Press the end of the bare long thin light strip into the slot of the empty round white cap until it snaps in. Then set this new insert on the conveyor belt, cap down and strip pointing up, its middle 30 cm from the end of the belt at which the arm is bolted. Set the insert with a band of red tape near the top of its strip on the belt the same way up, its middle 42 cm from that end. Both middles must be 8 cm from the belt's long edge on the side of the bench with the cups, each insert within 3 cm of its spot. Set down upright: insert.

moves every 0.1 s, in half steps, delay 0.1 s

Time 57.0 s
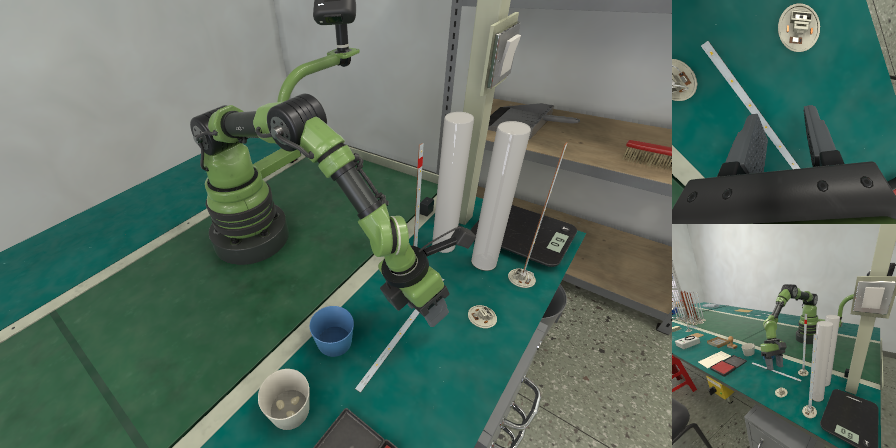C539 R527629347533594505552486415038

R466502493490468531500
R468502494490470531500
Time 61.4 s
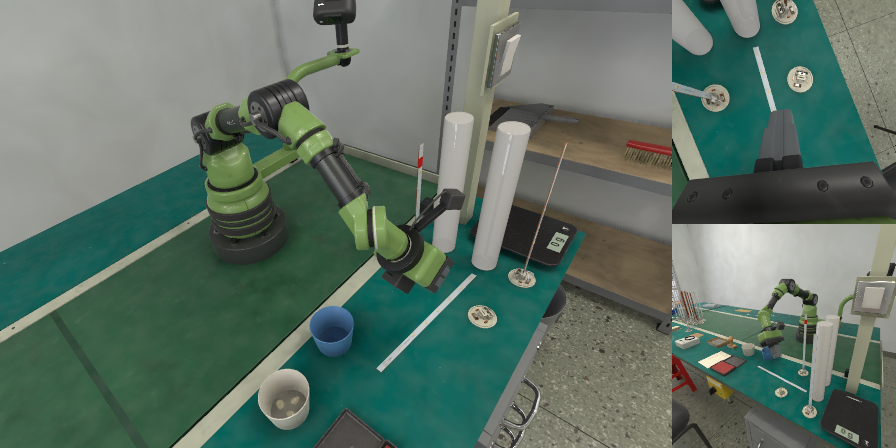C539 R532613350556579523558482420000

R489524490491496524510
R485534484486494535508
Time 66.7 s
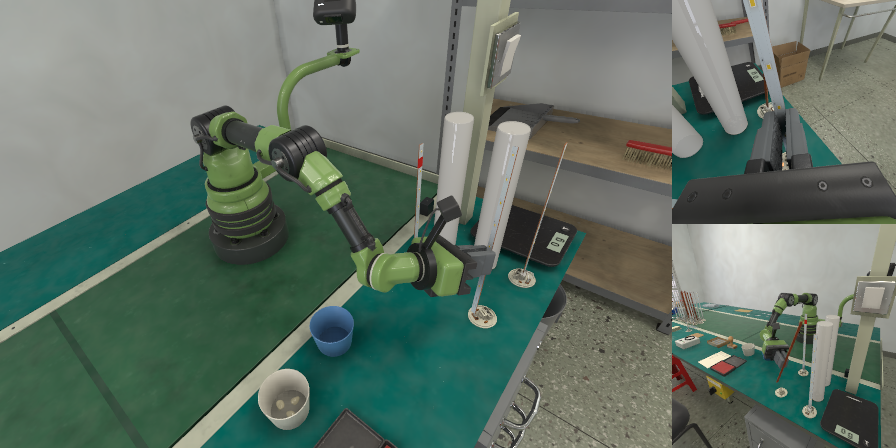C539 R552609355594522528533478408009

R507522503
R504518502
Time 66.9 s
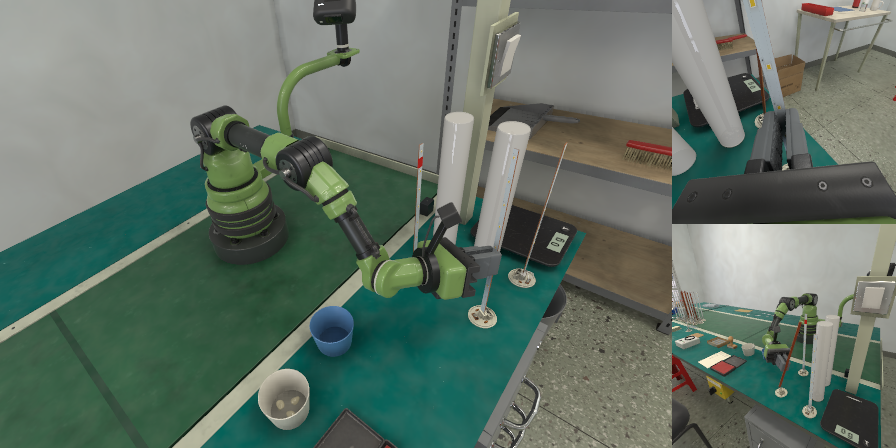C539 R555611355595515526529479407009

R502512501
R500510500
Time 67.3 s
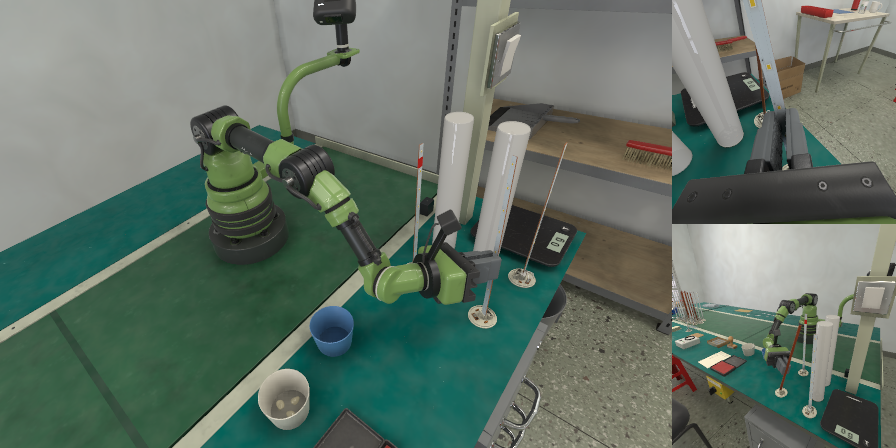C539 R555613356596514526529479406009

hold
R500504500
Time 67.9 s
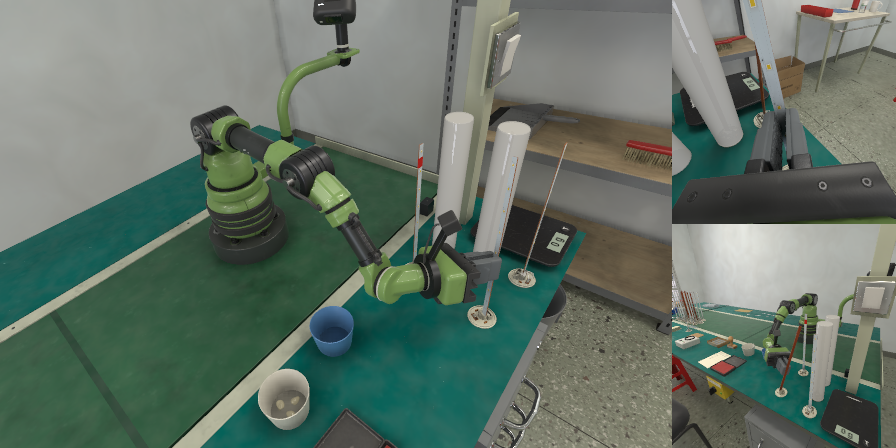C539 R555613356596514526528479406009

R503502504501500498500
R498500504502498492500
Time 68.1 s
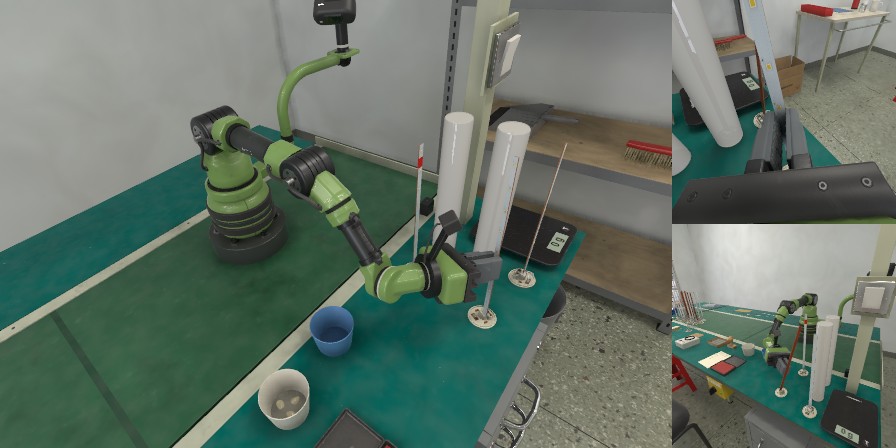C539 R556613356596515526528479407009

R489500504505496485500
R483500503508496479500
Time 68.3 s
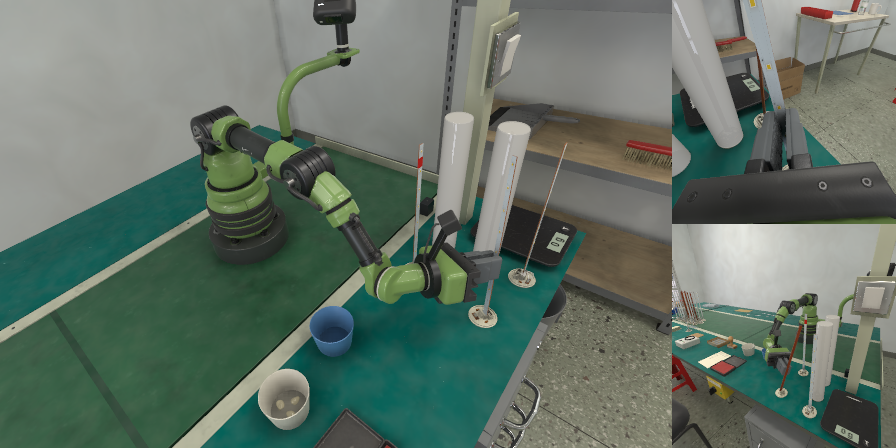C539 R555613356596512526528478407009

R481500502509496480500
R489500495518498491500
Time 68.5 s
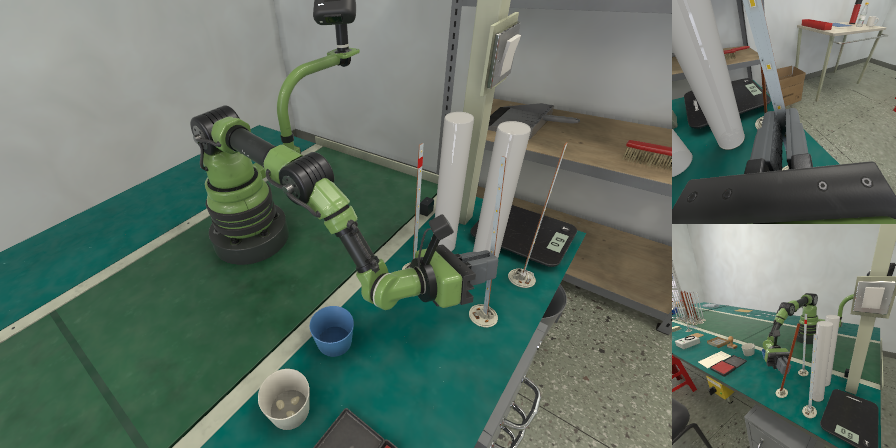C539 R554613356596505527528478406009

R496500485524498500500
R504502478532498506500
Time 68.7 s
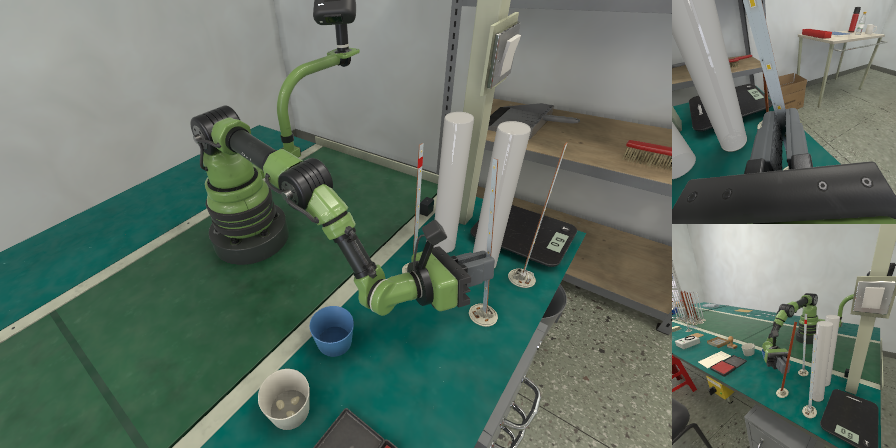C539 R553613355596501528528482406009

R507504477532500508500
R505506485523500507500
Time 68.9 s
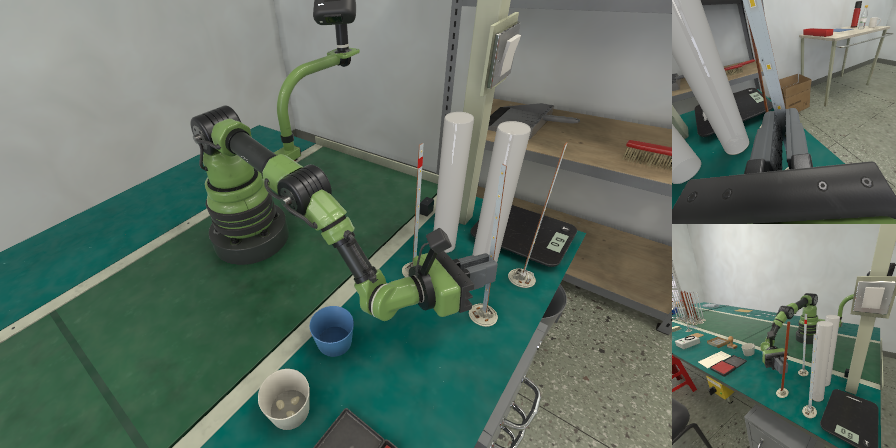C539 R553612353596500529529492405009

R503508493
R501510498505500503500
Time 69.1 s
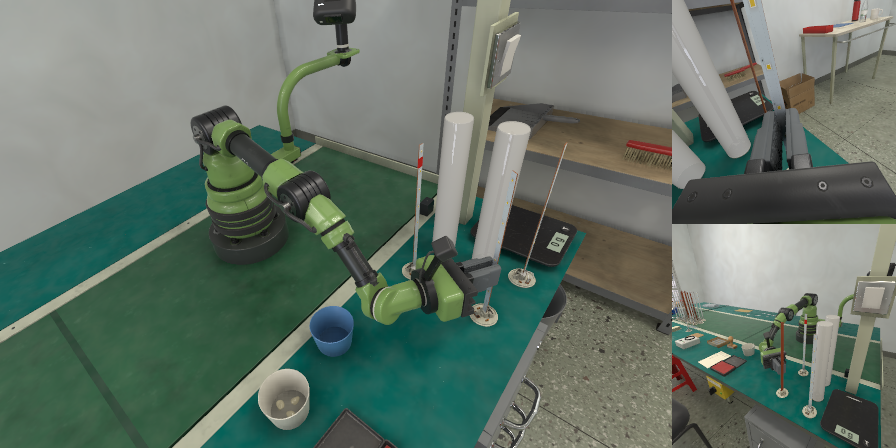C539 R554612352596500529529497404009

hold
hold
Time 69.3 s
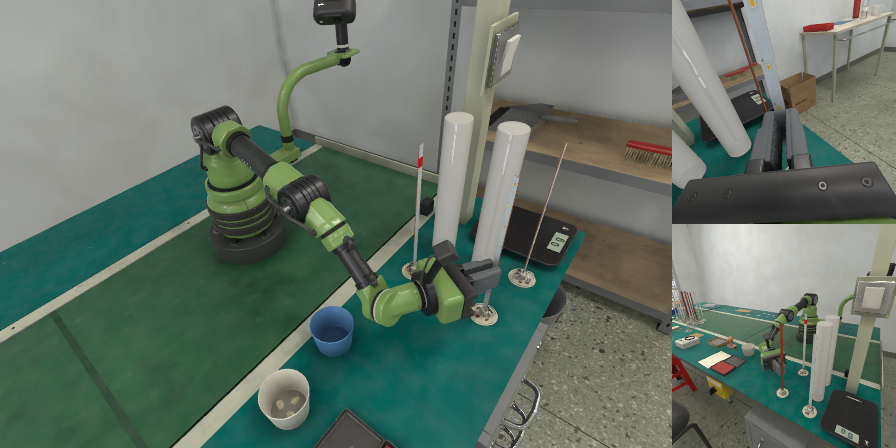C539 R554614352596500529529500404009

hold
R500504500
R500508500
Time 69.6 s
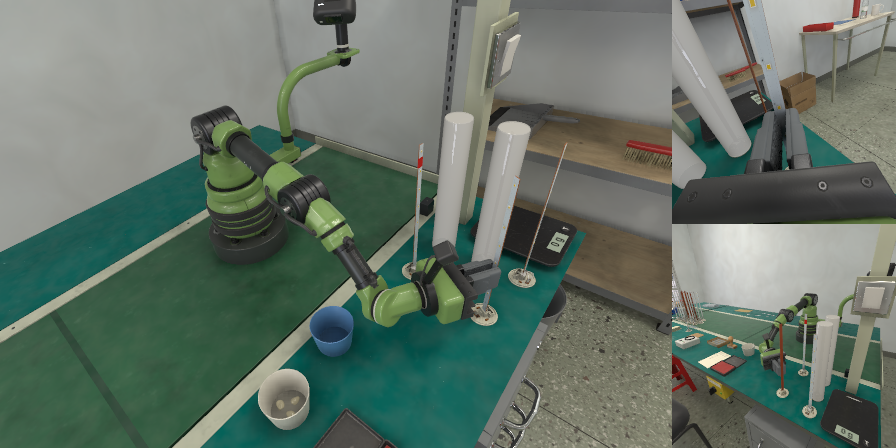C539 R554614352596500529529500404009

R500510500
R499514502
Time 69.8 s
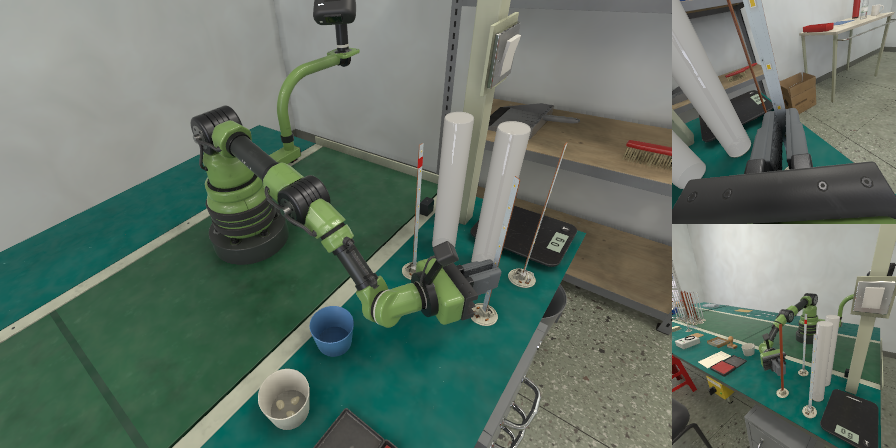C539 R554614352596500529529500404009

R499516502
R499516502
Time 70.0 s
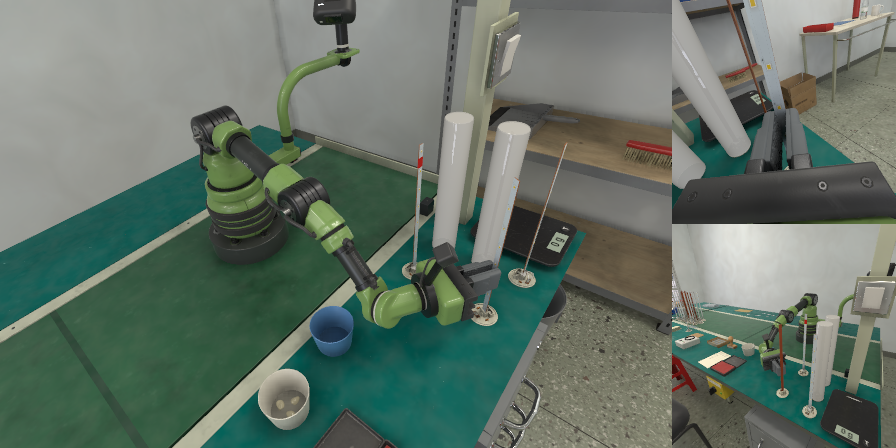C539 R554614351596499529529500404009

hold
hold
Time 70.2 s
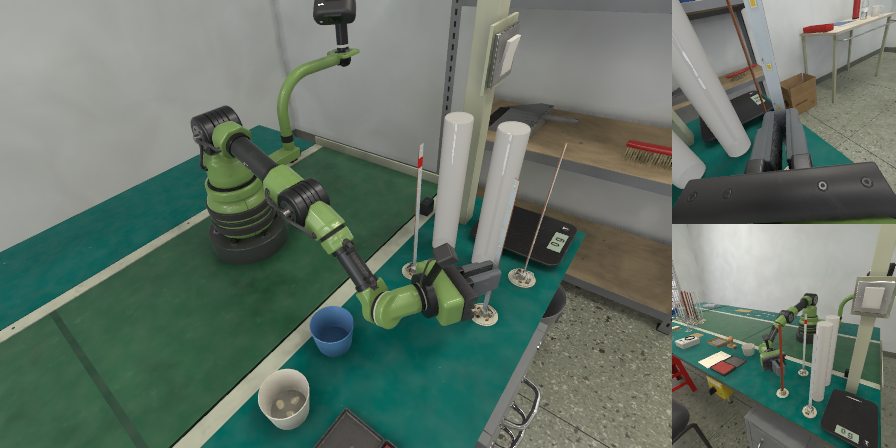C539 R554614351596499529529500404009

R498510504
R498502504
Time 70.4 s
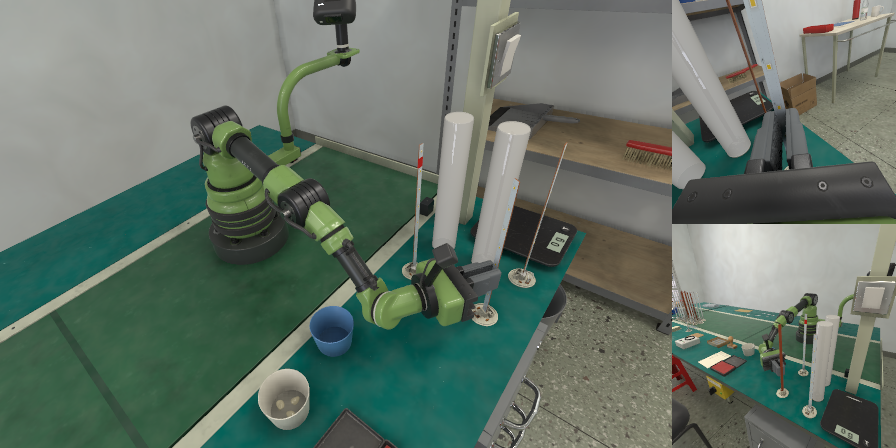C539 R554614351596499529529500404009

R498492504
R499482502
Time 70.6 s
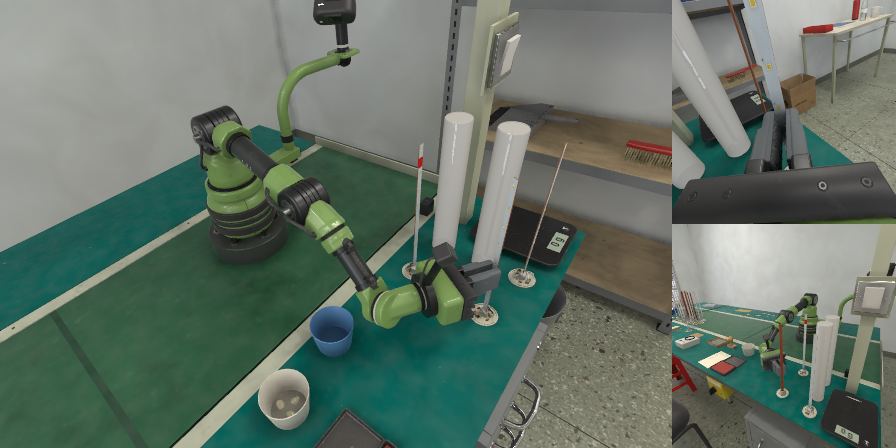C539 R554614352596499529529500404009

R500472500
R500470500
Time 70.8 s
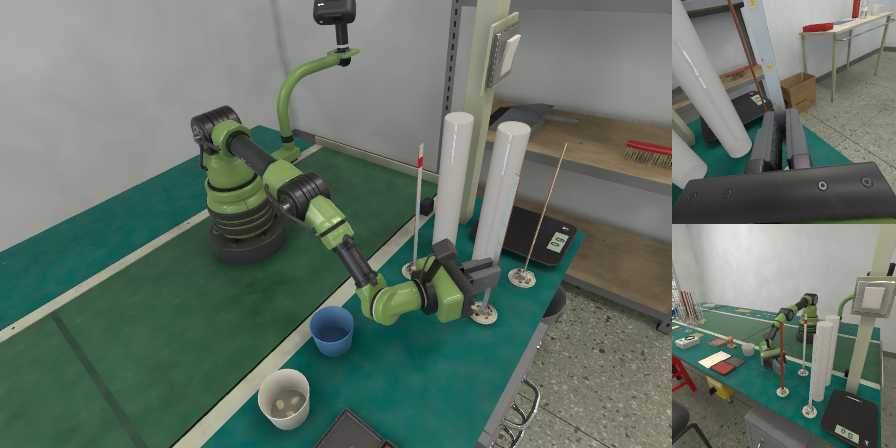C539 R554612352596500529529500404009

R500474500
R500480500
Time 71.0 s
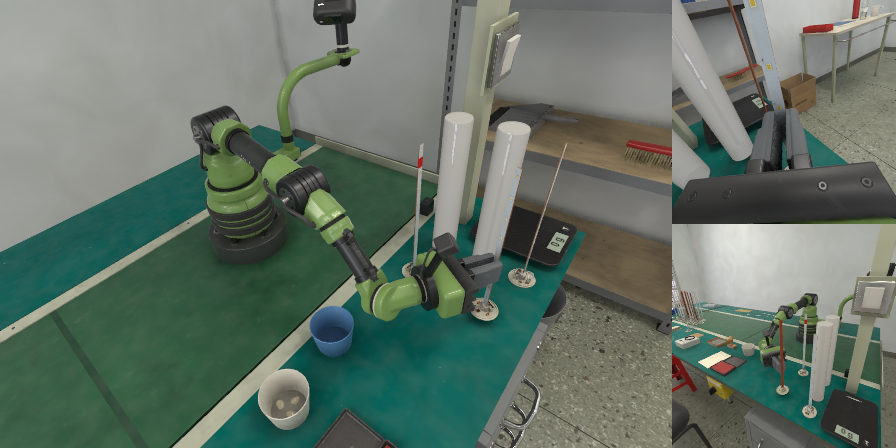C539 R554610352596500529529500404009

R500488500
hold
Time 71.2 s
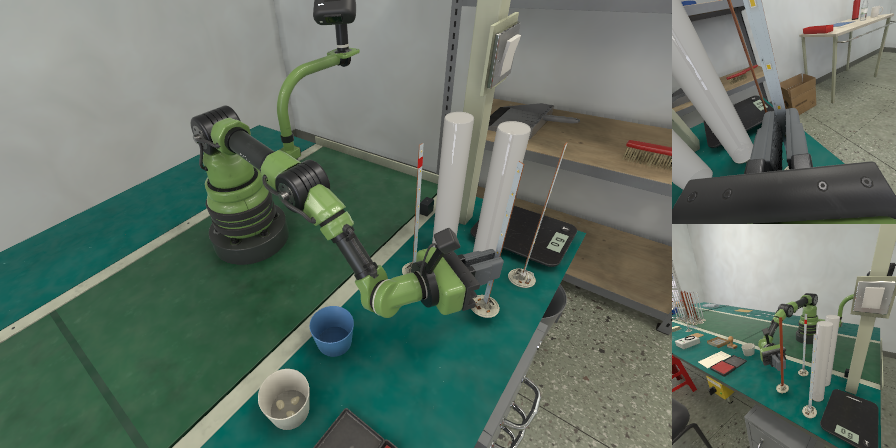C539 R554608352596500529529500404009

R500498500
hold
hold
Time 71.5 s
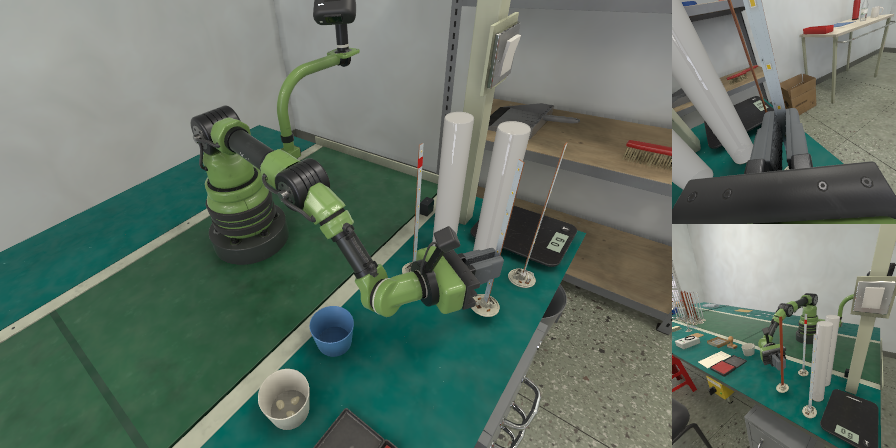C539 R554608352596500529529500404009

R477496507500496500500
R453492516500490500500
R422486525500486500500
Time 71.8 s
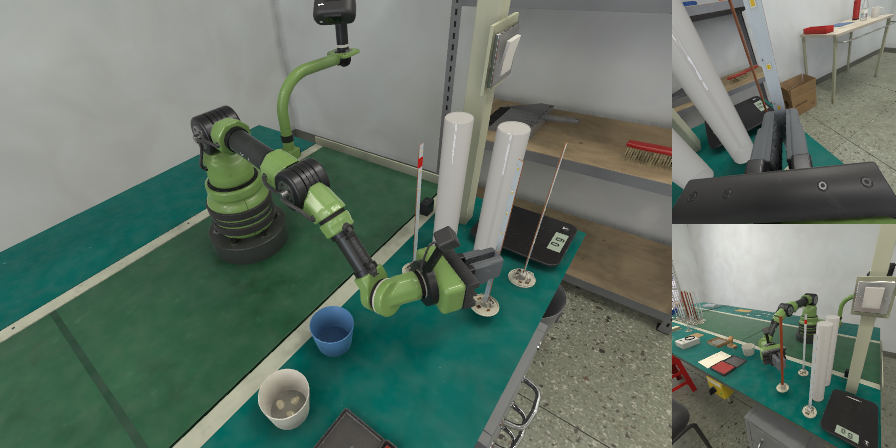C539 R553608352596500529529500404009

R402482534500482500500
R387480544500480500500
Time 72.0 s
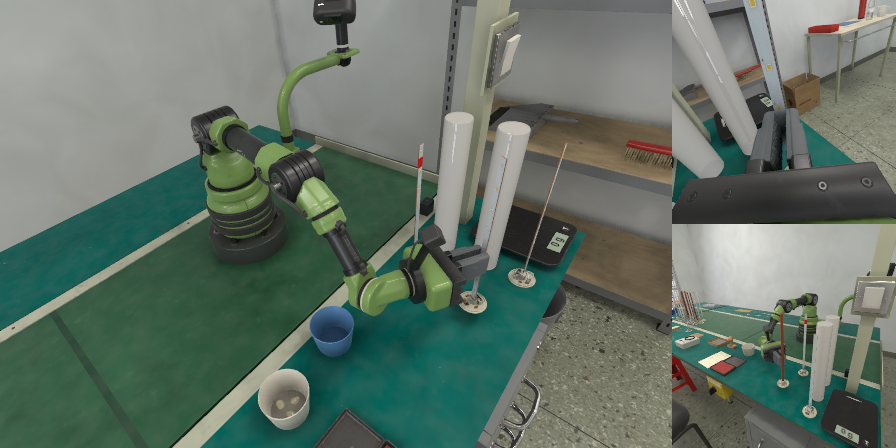C539 R547607354595500533533500405009

R380482554500478500500
R382484568500478500500
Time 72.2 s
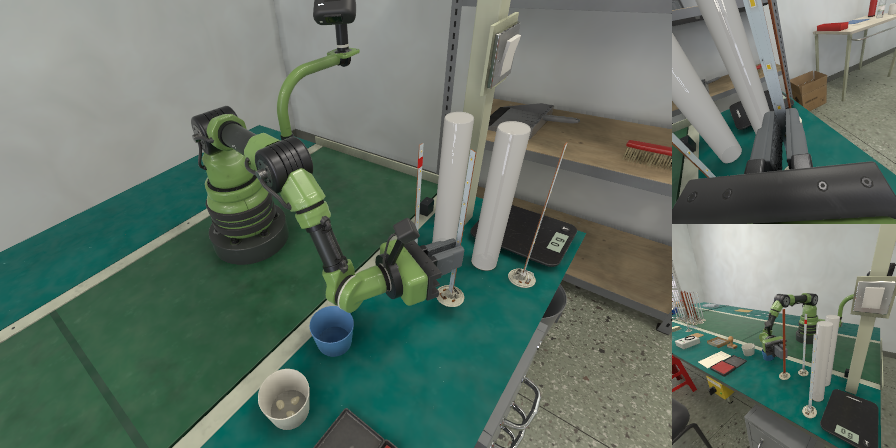C539 R540605356593501536536500407009

R388486580500476500500
R399492594501476498500
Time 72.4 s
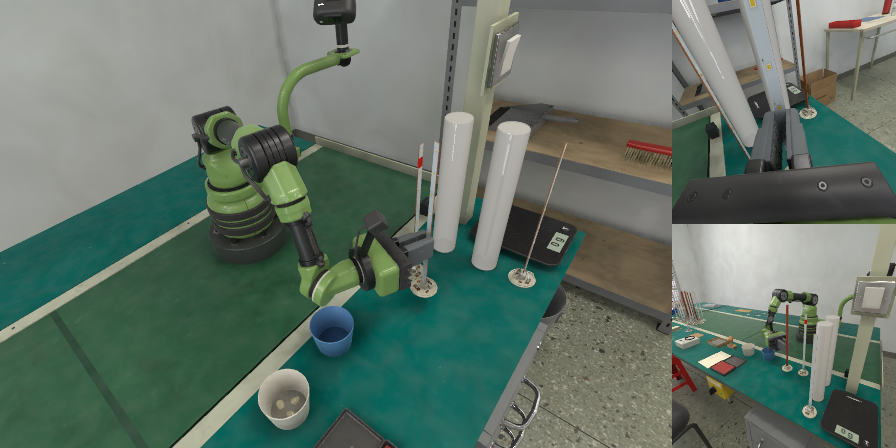C539 R526604362590501543543499410009

R409498605501476498500
R421506617501476498500
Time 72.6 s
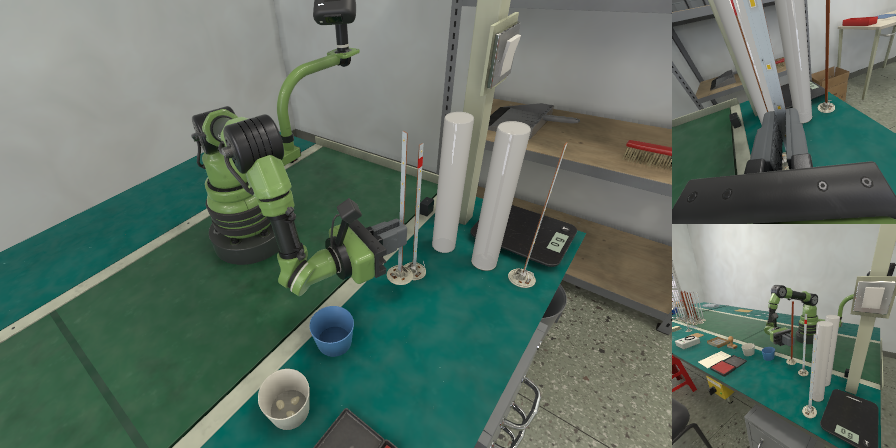C539 R517603370587501549549499413009

R431510624501474498500
R438516628501474498500
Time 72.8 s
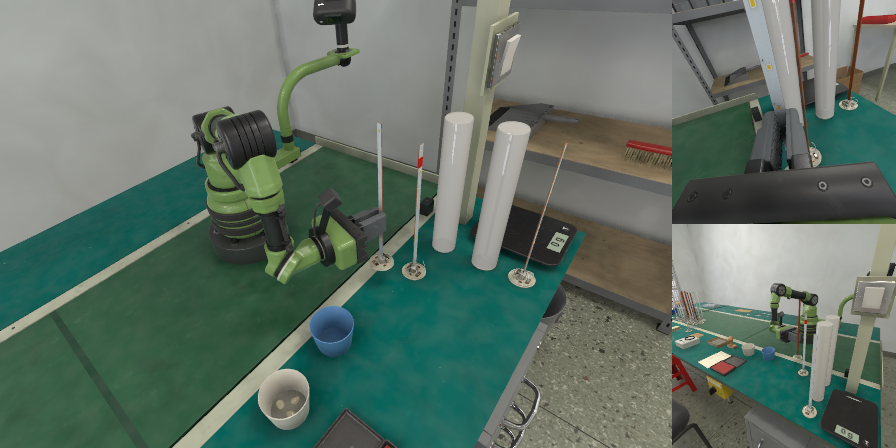C539 R511603377585501553553499415009

R444520624500474500500
R454526609502478501500
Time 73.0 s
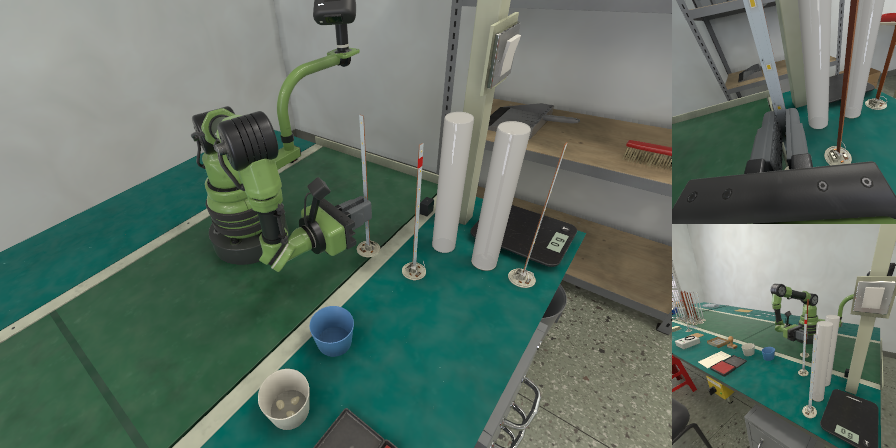C539 R505604388581500558558499419009

R461530588502482501500
R471534562500486500500
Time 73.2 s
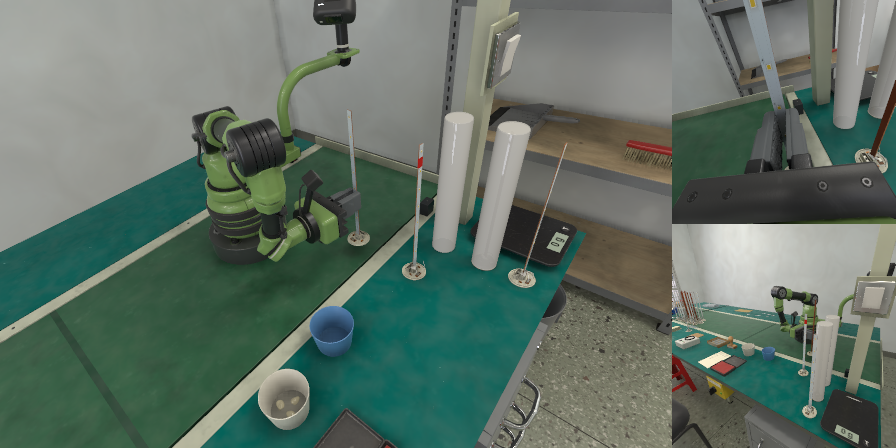C539 R500606401576500565565499424009

R481536540
R490532522499494502500
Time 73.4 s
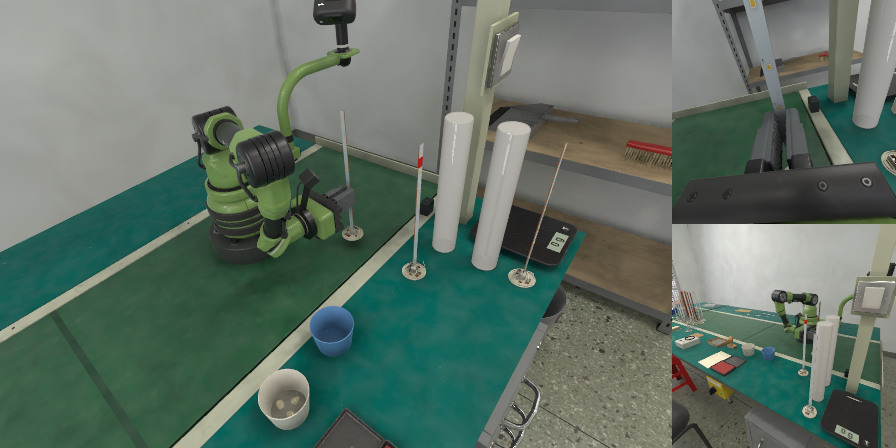C539 R497609407573500568568500427009

R495526511
hold
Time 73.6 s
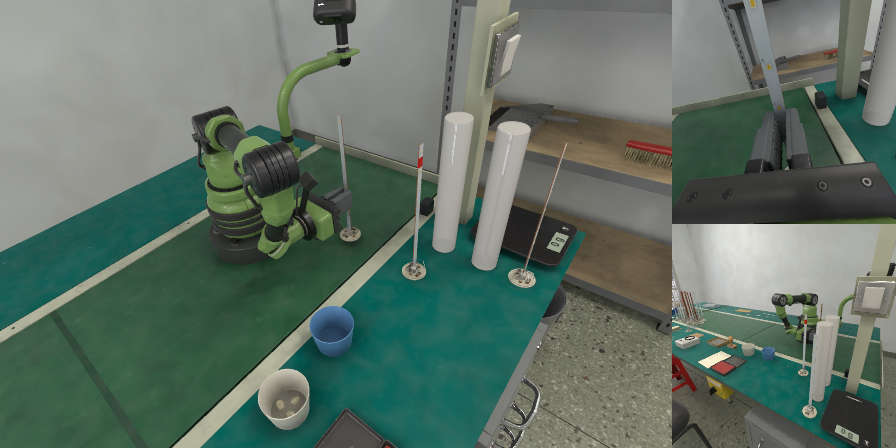C539 R496611409572500569569499428009

R499508502
R500502500
